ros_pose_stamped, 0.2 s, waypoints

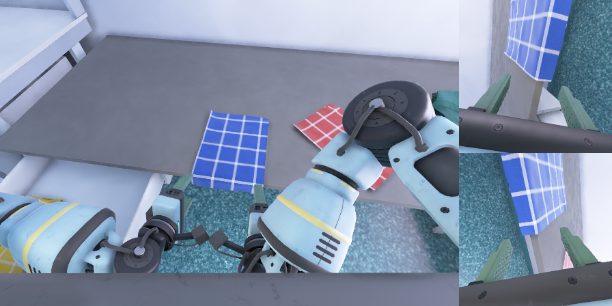R 389 -67 789, 88 -6 -47, 46 -4 89, 72. L 420 106 791, 86 -21 -46, -44 11 -89, 72. Base. Head 0 54. Camera 199 0 1265, 58 0 -81, 0 -100 0
right_pose: {position: {x: 0.3886, y: -0.0669, z: 0.7894}, orientation: {x: 0.627, y: 0.582, z: 0.355, w: 0.376}}
right_gripper: {position: 0.0720}
left_pose: {position: {x: 0.4200, y: 0.1061, z: 0.7913}, orientation: {x: -0.525, y: 0.673, z: -0.410, w: 0.322}}
left_gripper: {position: 0.0723}
base: {forward: 0.0000, left: 0.0000, turn_left: 0.000}
head: {pan: -0.001, tilt: 0.951}

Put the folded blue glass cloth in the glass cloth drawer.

right_pose: {position: {x: 0.3850, y: -0.0701, z: 0.7824}, orientation: {x: 0.611, y: 0.567, z: 0.375, w: 0.405}}
left_pose: {position: {x: 0.4136, y: 0.1080, z: 0.7834}, orientation: {x: -0.510, y: 0.657, z: -0.439, w: 0.341}}
base: {forward: -0.0001, left: 0.0001, turn_left: 0.000}
